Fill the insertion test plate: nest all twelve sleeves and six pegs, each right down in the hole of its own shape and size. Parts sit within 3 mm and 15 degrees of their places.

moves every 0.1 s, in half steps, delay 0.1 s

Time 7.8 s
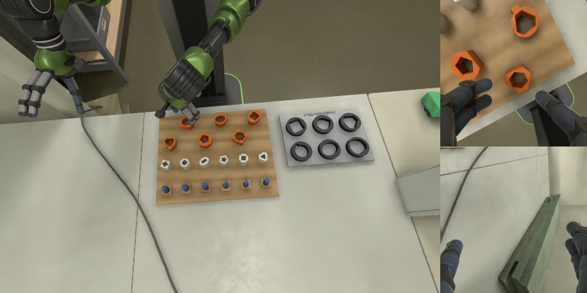C569 R390612326484553416490415448126t500425646i512574647m488574647e412600442 L460658345502600499419502558054t500537646i512465646m488465646e511601413

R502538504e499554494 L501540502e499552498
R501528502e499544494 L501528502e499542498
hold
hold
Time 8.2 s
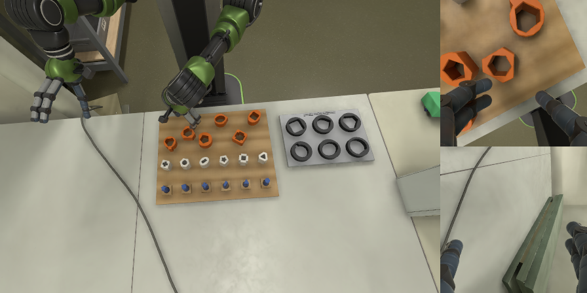C569 R390618326484553416490415448126t500425646i512574647m488574647e412609441 L460664345502600499419502558054t500537646i512465646m488465646e511609413

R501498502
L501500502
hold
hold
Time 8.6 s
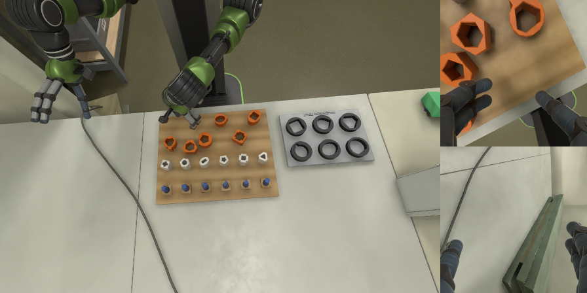C569 R390618326484553416490415448126t500425646i512574647m488574647e412610441 L460665345502600499419502558054t500537646i512465646m488465646e511610413

L502494490
L504488476500498500500
L508486447500494500500
L513490423500492500500
R501500502 L516498406500490500500
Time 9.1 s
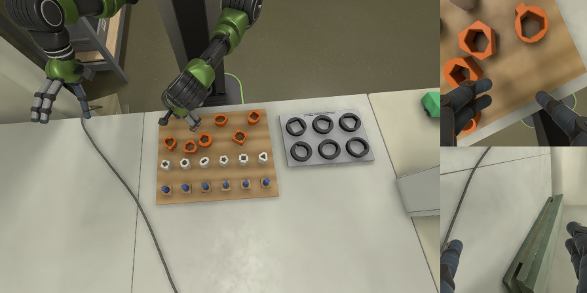C569 R390618326484553416490415448126t500425646i512574647m488574647e412610441 L460663342502600499418502557054t500537646i512465646m488465646e510610410

L515504405500490500500
L512512426
L507516450497494499500
L505514478
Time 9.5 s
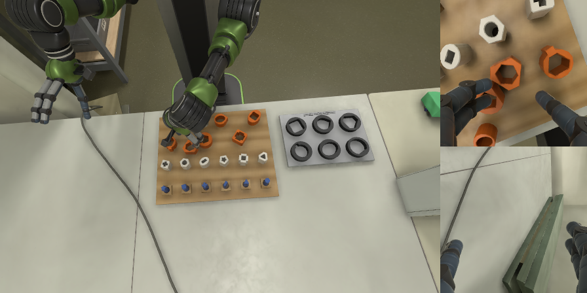C569 R390618326484553416490415448126t500425646i512574647m488574647e412610441 L463664326502600500415502553054t500537646i512465646m488465646e507606398

hold
hold
hold
hold
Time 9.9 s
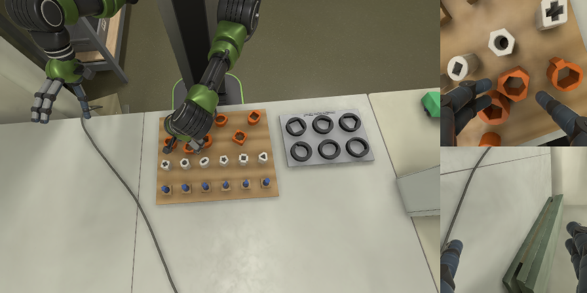C569 R390618326484553416490415448126t500425646i512574647m488574647e412610441 L463666323502600499414503552054t500537646i512465646m488465646e507605396

hold
hold
L499500503
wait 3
L502506499
L502516499501500502500
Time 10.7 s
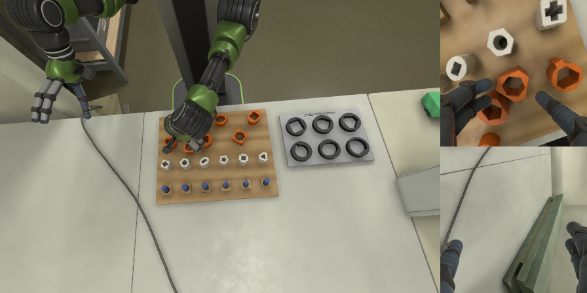C569 R390618326484553416490415448126t500425646i512574647m488574647e412610441 L463666323502600499414503552054t500537646i512465646m488465646e506605396

L502524499
L502526499
L503526501
L501524502
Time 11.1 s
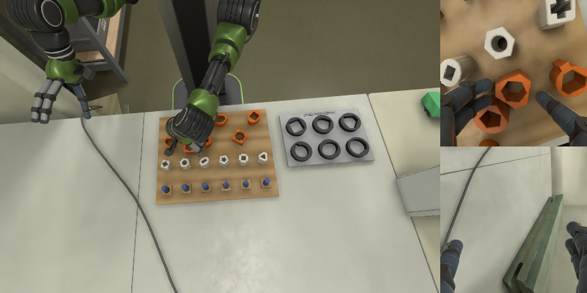C569 R390618326484553416490415448126t500425646i512574647m488574647e412610441 L463670322502600499414502552054t500537646i512465646m488465646e506605395

L501516502
hold
hold
Lt500496499i500504500m500504500
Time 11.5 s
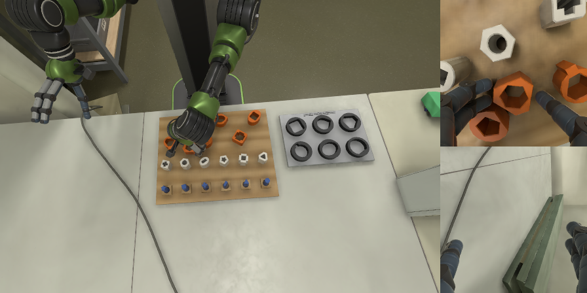C569 R390618326484553416490415448126t500425646i512574647m488574647e412610441 L463673322502600499414502552054t500537646i512465646m488465646e506605395

Lt500495499i500505500m500505500
Lt500495500
Lt500496500i500505500m500505500
Lt500496500i500505500m500505500
Lt500499500
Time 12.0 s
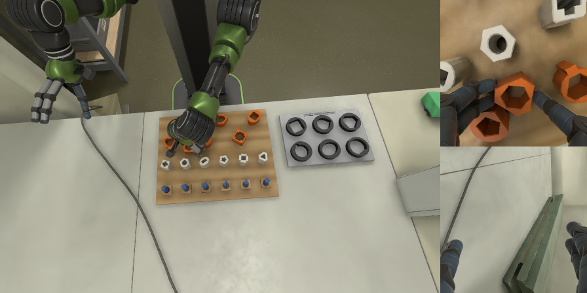C569 R390618326484553416490415448126t500425646i512574647m488574647e412610441 L463673322502600499414502552044t500531645i512470646m488470646e506605395

Lt500497500i500502500m500502500
Lt500490498i500506499m500506499
Lt500484495i500510497m500510497
Lt500483495i500512497m500512497
L501496502i500514497m500514497
L501484502
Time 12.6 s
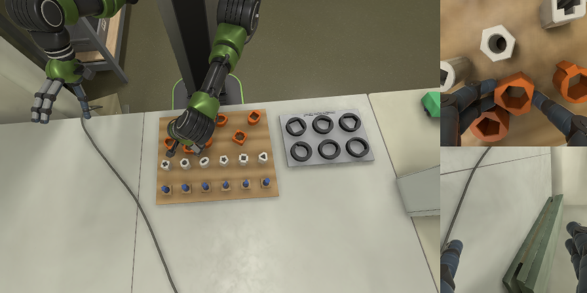C569 R390618326484553416490415448126t500425646i512574647m488574647e412610441 L463673322502600499414502552040t500529645i512471646m488471646e506605395

L504468503500496500500
L522446505500490500500
L545430507500482500500
L579436514500476500500
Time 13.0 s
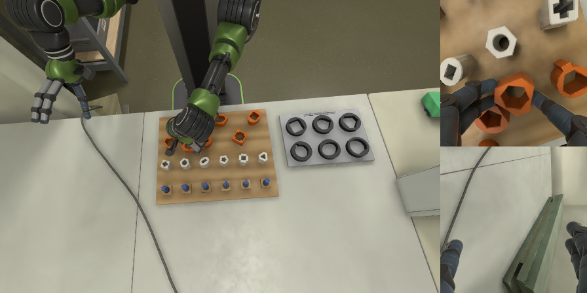C569 R390618326484553416490415448126t500425646i512574647m488574647e412610441 L464668323502600499413502550040t500529645i512471647m488472647e507605396

L607454516500474500500
L627476520500472500500
L634490521500472500500
L635496520502472499500
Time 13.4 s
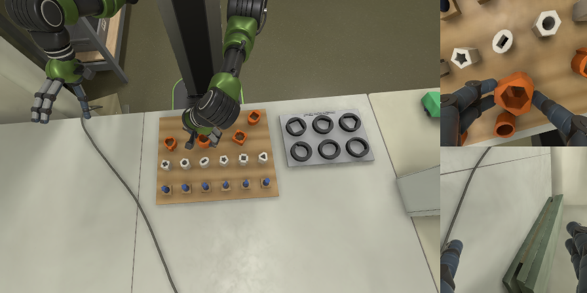C569 R390618326484553416490415448126t500425646i512574647m488574647e412610441 L480659325501600499407502537040t500529645i512471647m488472647e513608404

L635500520502472499500
L635500520501470497500
L634500521499470498500
L634500521499470498500
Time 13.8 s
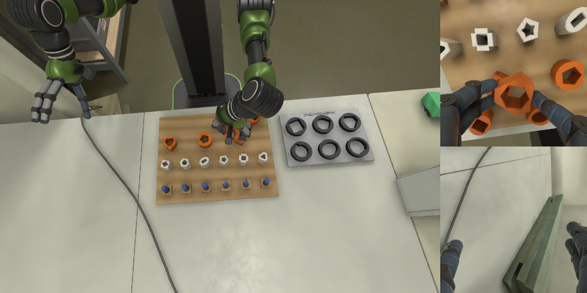C569 R391618326484553416490415448126t500425646i512574647m488574647e412610441 L503659328501600500402501520040t500529645i512471647m488472647e519610411

L635498520499472498500
L635498520501472497500
L635500520501472497500
L635500520502472499500
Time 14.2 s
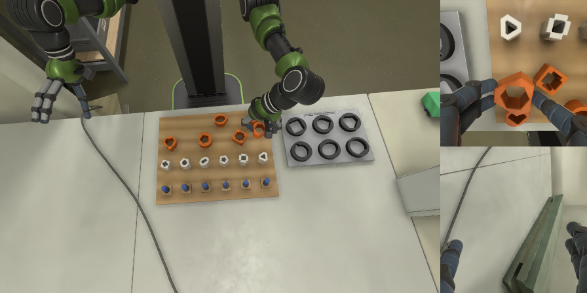C569 R391618326484553416490415448126t500425646i512574647m488574647e412610441 L526659332501600500400501503040t500529645i512471647m488472647e522611415

L635500520500472500500
L635498519499472498500
L635498520501472497500
L635498520501470497500
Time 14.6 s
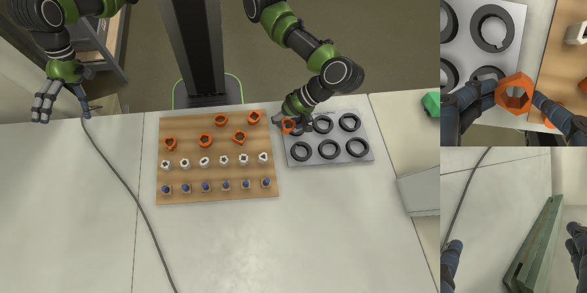C569 R391618326484553416490415448126t500425646i512574647m488574647e412610441 L550659335501600500401501486040t500529645i512471647m488472647e527610414

L635498520501470497500
L633498519501470497500
L633500519501472497500
L634500521499472498500
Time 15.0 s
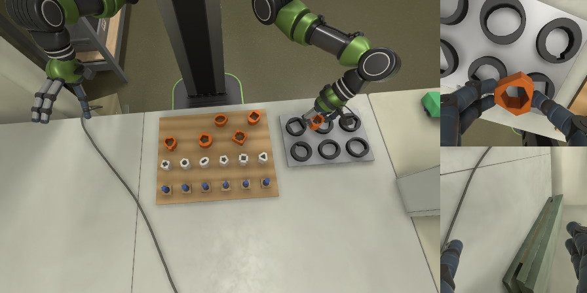C569 R391618326484553416490415448126t500425646i512574647m488574647e412610441 L573659339501600501405501469040t500529645i512471647m488472647e534609410

L634502521499472498500
L622512520499474498500
L607522516501476497500
L572530513501482497500
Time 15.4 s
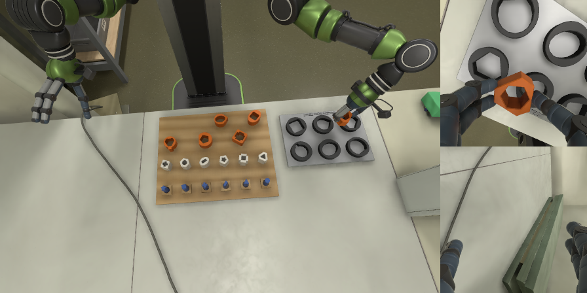C569 R391618326484553416490415448126t500425646i512574647m488574647e412610441 L596660342501600501412501453040t500529645i512471647m488472647e545605406

L541532507501488497500
L515522504499494498500
L503510501
hold
